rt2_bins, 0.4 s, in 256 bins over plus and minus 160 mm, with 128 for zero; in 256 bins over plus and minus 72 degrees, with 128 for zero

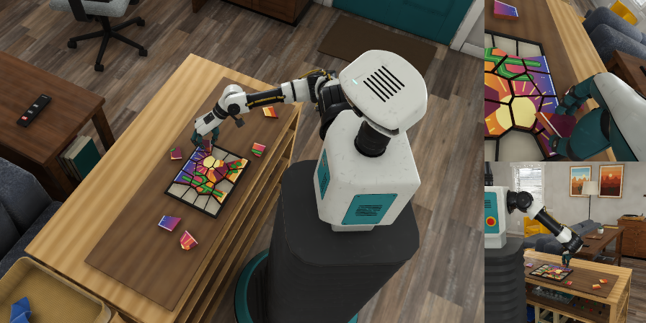R 379 -423 80, 8 9 -99, 91 39 11, 30, tips 15 20 124, 23 61 125, 6 69 125, -10 43 56, -22 42 51. Base. Camera 299 522 1428, -3 -54 -84, -100 4 2

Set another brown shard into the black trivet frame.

0 106 139 128 131 127 169 214 128 128 128 128 128 128 128 128 128 128 128 128 128 128 128 128 128 128
